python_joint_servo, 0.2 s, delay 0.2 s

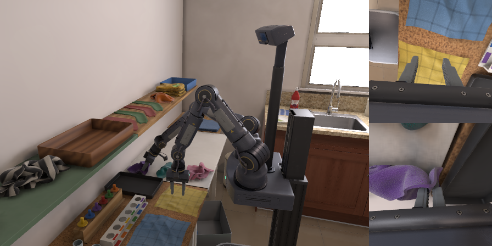R joints 13 77 13 59 -62 20 26, 717 -197 792, 50 8 -86, -16 99 0, 7. L joints -32 51 -35 114 16 24 -97, 413 160 882, 0 0 -100, 100 1 0, 45. Torso joints 593. Base. Camera 178 1324 1670, 17 -93 -33, -98 -18 1
right.servo_j([0.231, 1.345, 0.223, 1.034, -1.077, 0.350, 0.456])
right.gripper.move(0.007)
left.servo_j([-0.552, 0.889, -0.604, 1.991, 0.276, 0.416, -1.687])
left.gripper.move(0.045)
torso.move(0.593)
base.move(0.000, 0.000, 0.000)

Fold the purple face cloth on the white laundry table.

right.servo_j([0.215, 1.286, 0.188, 1.104, -1.089, 0.311, 0.505])
right.gripper.move(0.006)
